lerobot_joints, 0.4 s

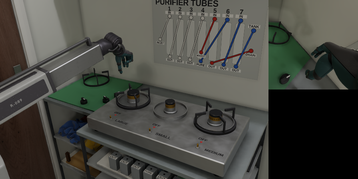R joints 10 100 243 20 -61 -29, 874 -81 166, 10 3 -99, 96 26 11, 56, tips 15 12 122, 24 83 123, 6 83 123, -9 32 79, -18 32 70. Torso joints 578. Base. Camera -216 -939 706, 73 53 -44, 56 -82 -7
{"j1.pos": 10.5, "j2.pos": 99.9, "j3.pos": 243.5, "j4.pos": 19.6, "j5.pos": -61.3, "j6.pos": -28.8, "grip.pos": 60, "thumb_x.pos": 14.8, "thumb_y.pos": 11.7, "thumb_z.pos": 122.1, "index_x.pos": 23.9, "index_y.pos": 82.5, "index_z.pos": 123.3, "middle_x.pos": 5.8, "middle_y.pos": 82.8, "middle_z.pos": 123.1, "ring_x.pos": -8.9, "ring_y.pos": 31.7, "ring_z.pos": 78.6, "little_x.pos": -18.3, "little_y.pos": 32.1, "little_z.pos": 70.3, "t1.pos": 578.4, "forward.pos": 0.0, "left.pos": 0.0, "turn_left.pos": 0.0}

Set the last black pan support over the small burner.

{"j1.pos": 5.0, "j2.pos": 98.6, "j3.pos": 257.0, "j4.pos": 27.6, "j5.pos": -62.4, "j6.pos": -40.0, "grip.pos": 61, "thumb_x.pos": 14.9, "thumb_y.pos": 11.6, "thumb_z.pos": 122.1, "index_x.pos": 23.8, "index_y.pos": 82.7, "index_z.pos": 123.3, "middle_x.pos": 5.8, "middle_y.pos": 83.0, "middle_z.pos": 123.2, "ring_x.pos": -9.0, "ring_y.pos": 31.5, "ring_z.pos": 78.1, "little_x.pos": -17.5, "little_y.pos": 31.8, "little_z.pos": 70.1, "t1.pos": 578.4, "forward.pos": -0.1, "left.pos": 0.0, "turn_left.pos": 0.0}
